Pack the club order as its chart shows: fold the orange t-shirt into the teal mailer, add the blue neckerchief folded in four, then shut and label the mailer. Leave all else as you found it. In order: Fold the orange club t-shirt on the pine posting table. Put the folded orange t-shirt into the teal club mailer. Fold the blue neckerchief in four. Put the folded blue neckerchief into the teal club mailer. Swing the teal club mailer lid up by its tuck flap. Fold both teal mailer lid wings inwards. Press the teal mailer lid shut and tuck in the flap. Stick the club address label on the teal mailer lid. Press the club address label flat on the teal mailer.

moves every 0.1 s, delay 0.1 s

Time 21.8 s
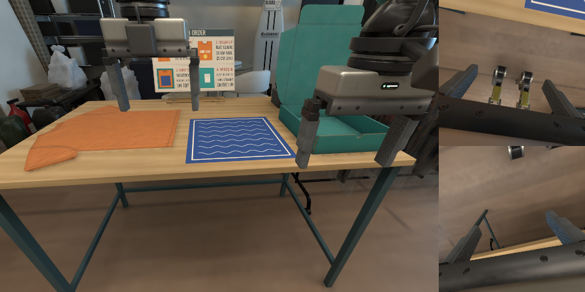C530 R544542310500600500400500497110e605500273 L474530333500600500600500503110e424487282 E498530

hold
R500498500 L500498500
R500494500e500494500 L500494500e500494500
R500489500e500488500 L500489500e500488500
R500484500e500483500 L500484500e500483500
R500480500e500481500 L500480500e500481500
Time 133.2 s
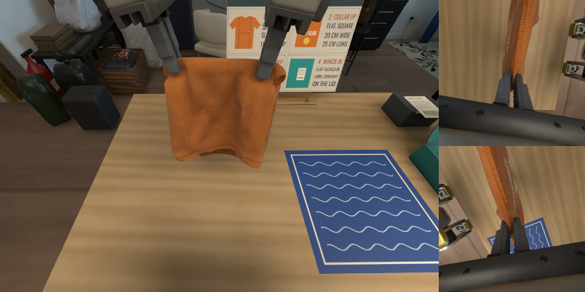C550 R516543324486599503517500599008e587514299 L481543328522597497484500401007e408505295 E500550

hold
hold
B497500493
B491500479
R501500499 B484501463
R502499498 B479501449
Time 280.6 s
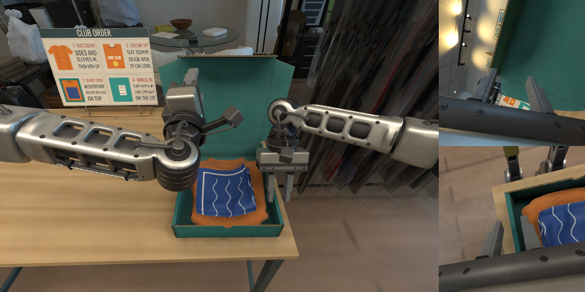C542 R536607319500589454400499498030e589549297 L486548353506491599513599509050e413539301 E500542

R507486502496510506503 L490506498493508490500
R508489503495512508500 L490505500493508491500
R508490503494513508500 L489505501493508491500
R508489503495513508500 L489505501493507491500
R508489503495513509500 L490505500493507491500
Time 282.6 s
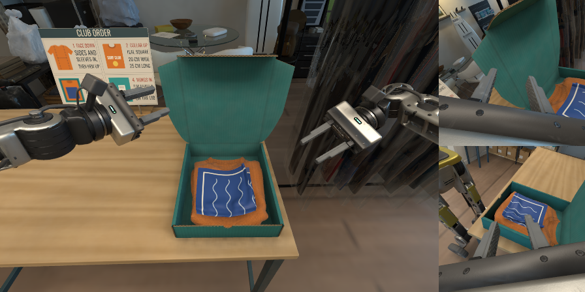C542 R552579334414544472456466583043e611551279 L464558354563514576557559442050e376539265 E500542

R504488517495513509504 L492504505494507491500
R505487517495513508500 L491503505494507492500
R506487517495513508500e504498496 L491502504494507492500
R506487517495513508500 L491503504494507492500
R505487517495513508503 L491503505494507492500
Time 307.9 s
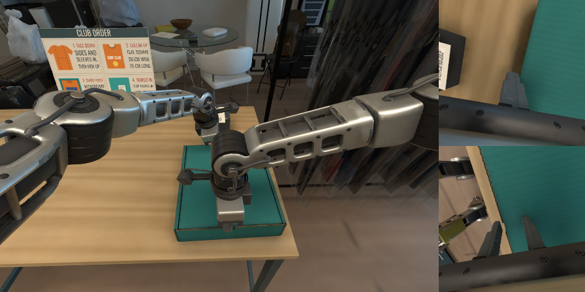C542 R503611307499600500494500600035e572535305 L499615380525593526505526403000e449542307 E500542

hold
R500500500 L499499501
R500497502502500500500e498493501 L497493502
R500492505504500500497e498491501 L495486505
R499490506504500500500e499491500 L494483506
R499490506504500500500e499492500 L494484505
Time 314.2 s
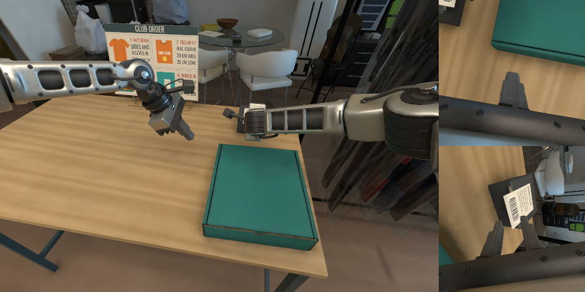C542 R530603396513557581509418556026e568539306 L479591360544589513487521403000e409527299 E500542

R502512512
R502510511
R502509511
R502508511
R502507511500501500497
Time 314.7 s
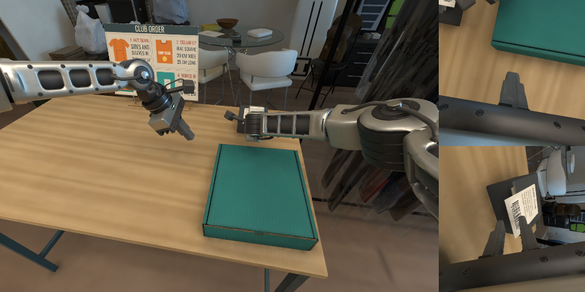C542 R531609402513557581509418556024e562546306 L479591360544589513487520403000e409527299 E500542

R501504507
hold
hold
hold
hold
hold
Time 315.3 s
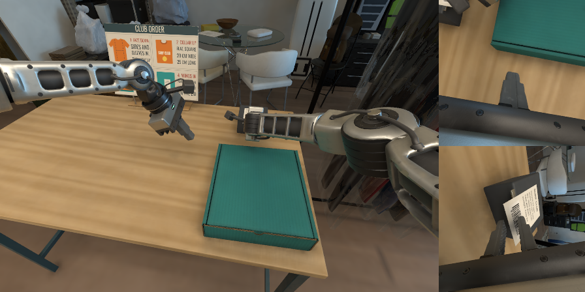C542 R532611406514557581510418556021e558548306 L479591360544589513487520403000e409527299 E500542

R500499500500500500496
R500498501500500500491
R500497502
R500497502500500500497
hold
R501498502
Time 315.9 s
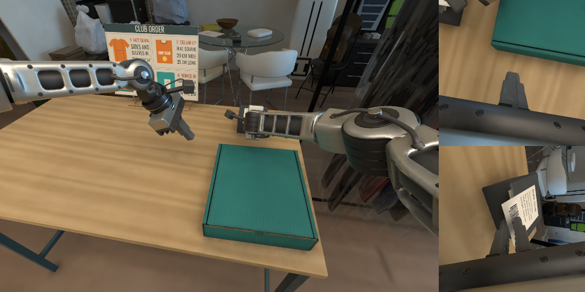C542 R532610406514557581510418557010e558548306 L479591360544589513487521403000e409527299 E500542

R501498503
R501497503
hold
R501500503500500500503
R500501501500500500503
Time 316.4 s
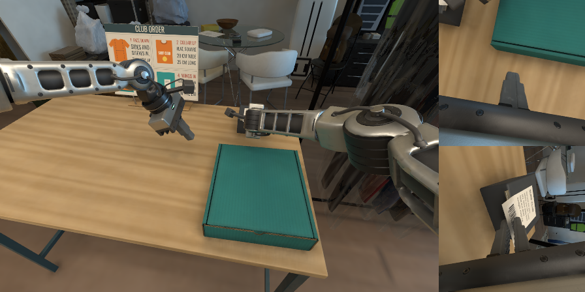C542 R532609407514557581509418556009e558547306 L479591360544589513487521403000e409527299 E500542

R500500500500500500503
R500500499500500500496
hold
R499501499500500500497
hold
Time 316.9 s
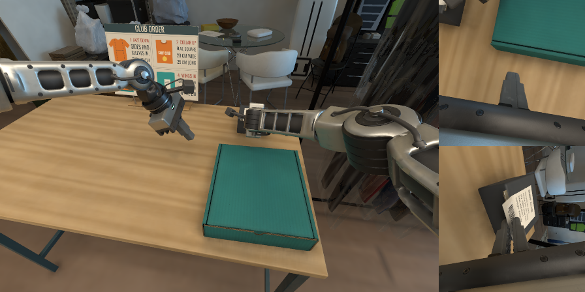C542 R532609407514557581509418556006e558547306 L479591360544589513487520403000e409527299 E500542

R499508497498500500507
hold
hold
hold
R500500500499500500495
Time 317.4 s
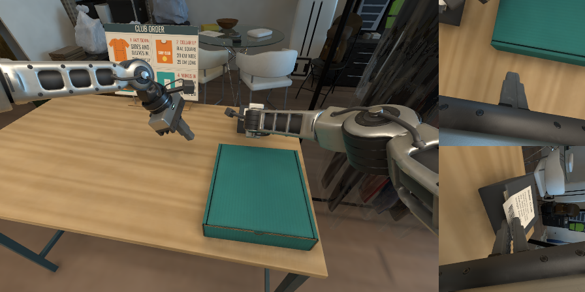C542 R532608407514556581509417556006e558547306 L479591360544589513487520403000e409527299 E500542

R500499500
hold
hold
R499506498498500501500
hold
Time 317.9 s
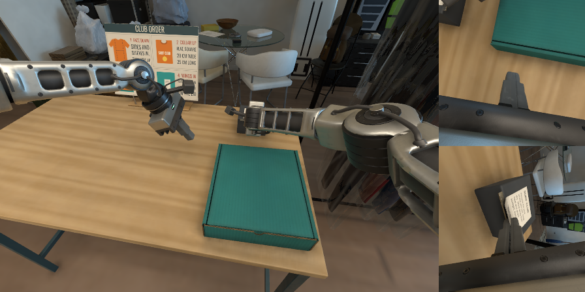C542 R532607408514556582509417555000e558547306 L479591360544589513487521403000e409527299 E500542

hold
hold
R500503499
R500500501
R500497502
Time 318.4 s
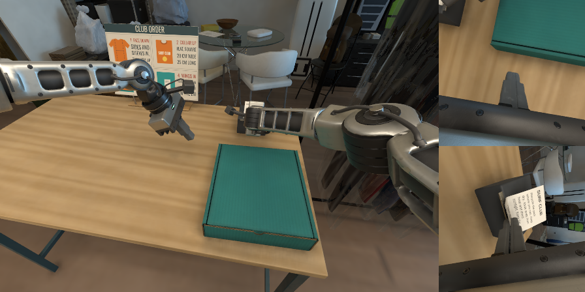C542 R532607408514556582509417555000e558547306 L479591360544589513487521403000e409527299 E500542

R500494503
R501492504 L500500500
R501492504
R500492504
R500493503
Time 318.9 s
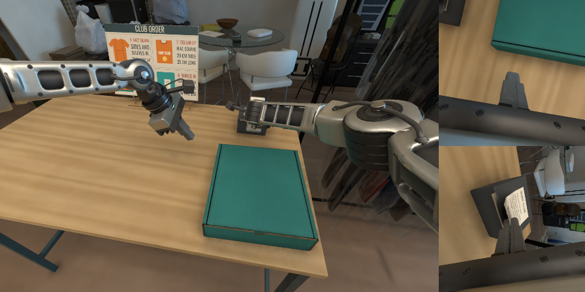C542 R532604409514557581510418557000e557546306 L479591360544589513487521403000e409527299 E500542

hold
R500499501
R500500500
hold
hold
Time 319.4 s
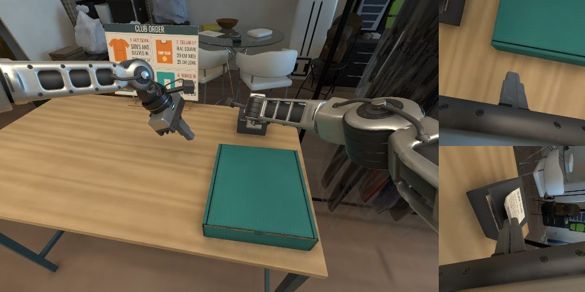C542 R532602410514558581510418557000e557545306 L479591360544589513487520403000e409527299 E500542

R501494502
R501488505
R501486506
R500487505
R501486505
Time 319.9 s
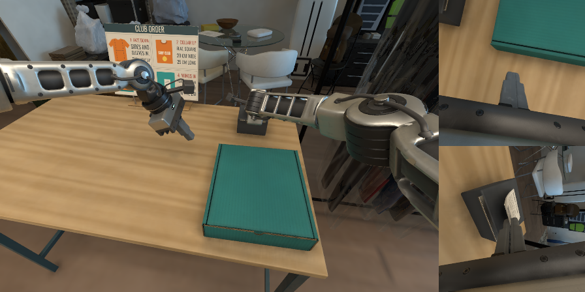C542 R533598412514558581510418557000e557543307 L479591360544589513487520403000e409527299 E500542

R501486504
R501488503
R500489501
R500488500
R500488500
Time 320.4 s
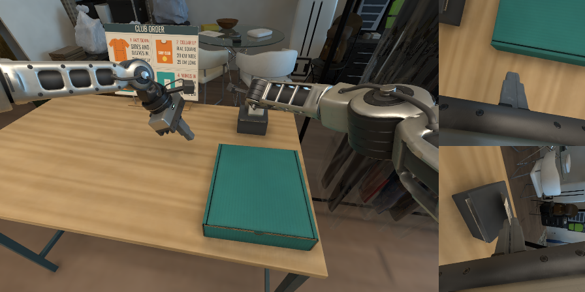C542 R533592413514558581510418557000e557540307 L479591360544589513487520403000e409527299 E500542

R500489500
R500490500
R500494500
hold
hold
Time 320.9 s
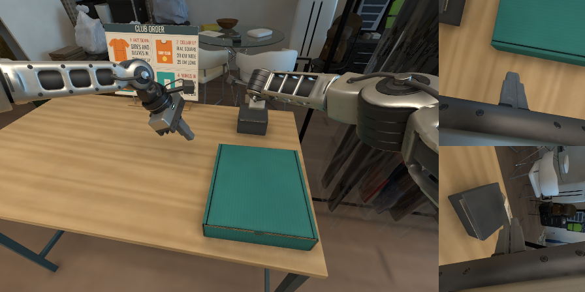C542 R533585413514557581510418557000e558537307 L479591360544589513487520403000e409527299 E500542

R499499486
R497499471500499500500
R497498465
R497498465
R496499466
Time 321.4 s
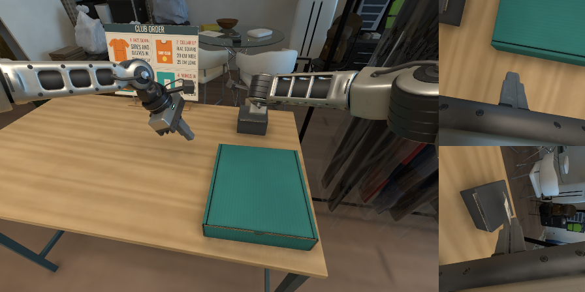C542 R532585405513557581509418557000e569531306 L479591360544589513487520403000e409527299 E500542

R496499466
R496498465e516488494
R496498465500499500500
R497500465
R498501464
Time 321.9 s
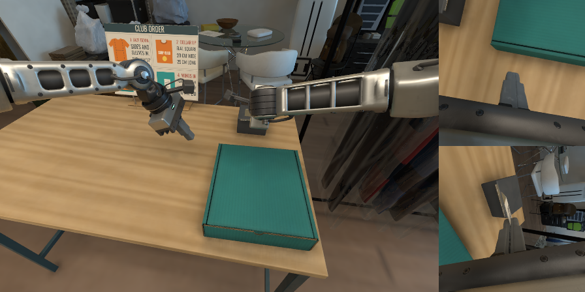C542 R530584386512557581509418556000e579526303 L479591360544589513487520403000e409527299 E500542

R498500463
R498500463
R498500464
R497500464499499499500e505495497
R498500464e505494497
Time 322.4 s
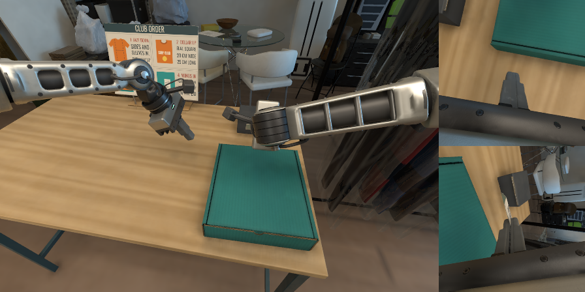C542 R529584366512557581509418556000e586524300 L479591360544589513487520403000e409527299 E500542

R498501465500500500500
R498502472
R498504479
R498504482
R498504482
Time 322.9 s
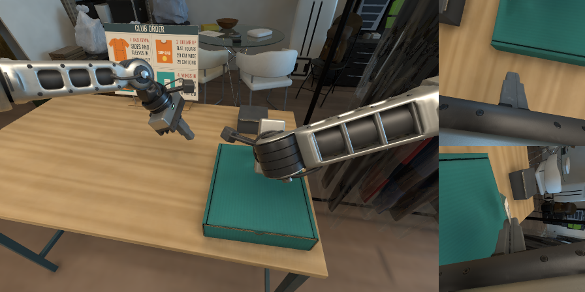C542 R527584348511557581508418557000e587524299 L479591360544589513487520403000e409527299 E500542

R498504482
R498504482
R498504482
R498504484
R499502490
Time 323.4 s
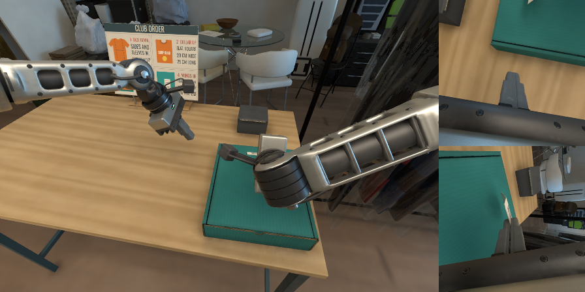C542 R526586337511557581508418557000e586526300 L479591360544589513487520403000e409527299 E500542

hold
hold
hold
R500504501 L505501499499500500500
R500507501 L509502498498500501500
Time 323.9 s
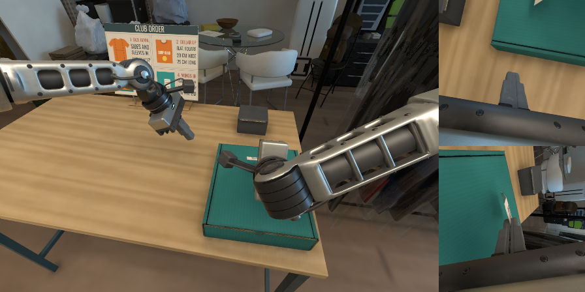C542 R526587334511557581508418557000e585527301 L479591360544589513487520403000e409527299 E500542

R501508502 L511502498497500501500
R501507502 L511501498497500501500
R500507501e499502501 L512502497498500501500
R500508501e498502501 L512502497498500501500
R500506500e499502501 L515503497497500501500
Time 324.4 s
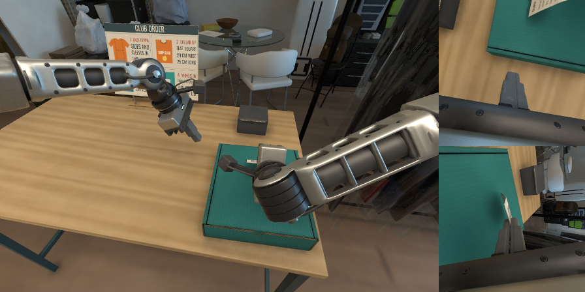C542 R526591335511557581508418557000e584529301 L485592358543590509487516402000e414527301 E500542

R500504497e497503501 L520504497496500501500
R500504496 L523506496497500502500
R499506496 L523507496497500502500
R499505496 L522506496497500501500
R500504496 L522506495496500501500
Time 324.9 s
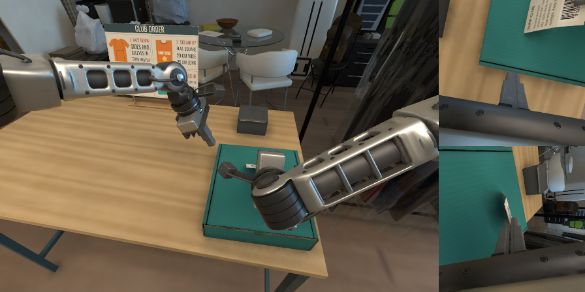C542 R526594334511557581508418557000e583531302 L494594357540591504486510401000e424528305 E500542

R500504497 L522506495497499501500
R499505497 L522506495498500501500
R499506497 L522507495498500501500
R500506496 L522508495497500501500
R500505496 L522508495497500501500
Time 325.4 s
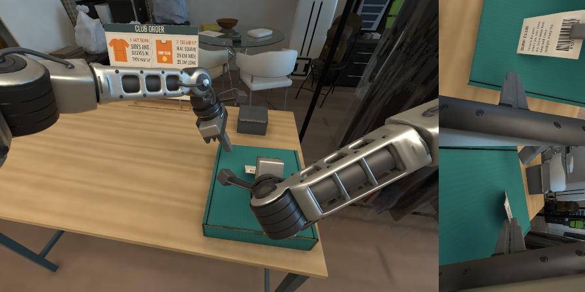C542 R526596332511557581508418557000e582533302 L506598354538592498486504401000e435530307 E500542

R499505497 L522507495498500500500
R499506497 L521507495499500500500
R500507497 L520508495
R500506497 L520508495
R500506497 L520508495
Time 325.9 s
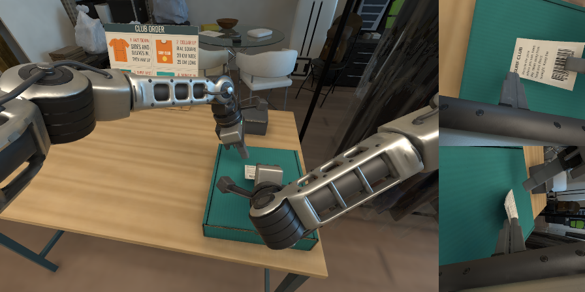C542 R526600330511557581508418557000e581536302 L519603351537593495486500401000e446534308 E500542

R500506497 L519508495
R499506498 L518507495
R499504499 L511504497
hold
hold
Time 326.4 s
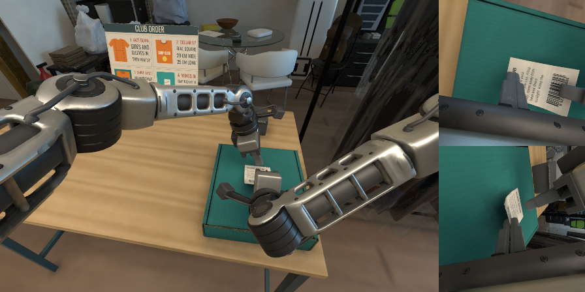C542 R525603329511557581508418557000e580538303 L529606348537593495486500401000e454537307 E500542

L500500500
hold
R500501499 L500502499
L500504497
R500501499 L500504496
R500502500 L500504497
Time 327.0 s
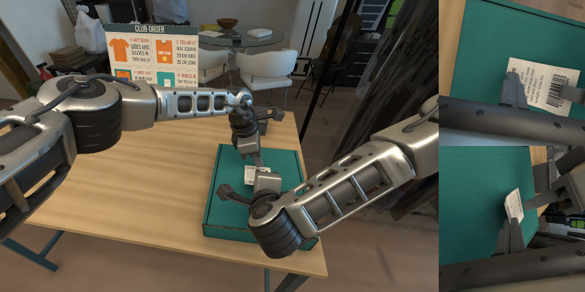C542 R525603329511557581508418557000e580538303 L529607347537593495486500401000e454537307 E500542

R500502500 L499504497
R500501499 L499504497
R500501499 L500504498
R500502500 L500505500
R500502500 L500505500
